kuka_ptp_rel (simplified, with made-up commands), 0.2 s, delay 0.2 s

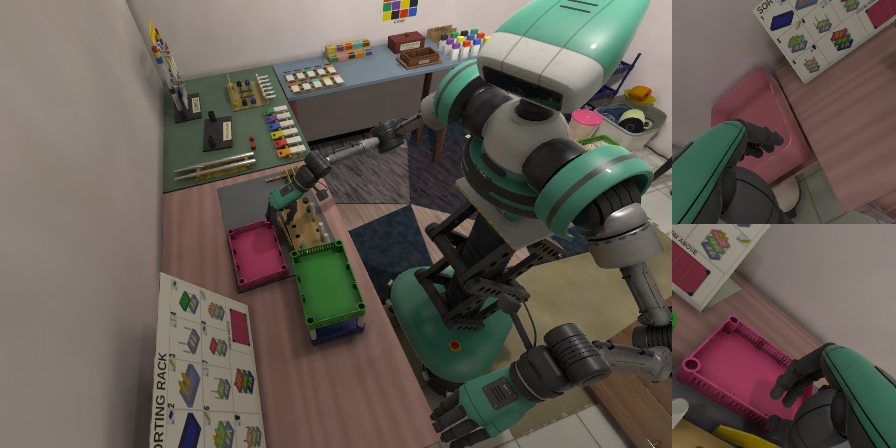R joints 37 37 -28 99 24 -66 30, 613 -230 120, 17 0 -99, 99 1 17, 14, tips 15 32 124, 24 61 126, 6 62 126, -10 40 66, -22 39 60. L joints -5 57 34 123 62 -85 12, 426 418 236, 0 -1 -100, -100 1 0, 96, tips 15 12 123, 21 -106 124, 4 -106 125, -13 -107 122, -28 -104 102. Torso joints 247. Base. Camera 668 486 907, -20 -62 -76, -94 35 -4

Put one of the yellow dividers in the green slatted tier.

R: PTP_REL {A1 0.33, A2 0.24, A3 -0.06, A4 -1.59, A5 1.41, A6 1.05, A7 -2.09}
R: GRIP(14.0)
L: PTP_REL {A1 0.01, A2 0.02, A3 -0.01, A4 0.06, A5 -0.01, A6 -0.02, A7 0.06}
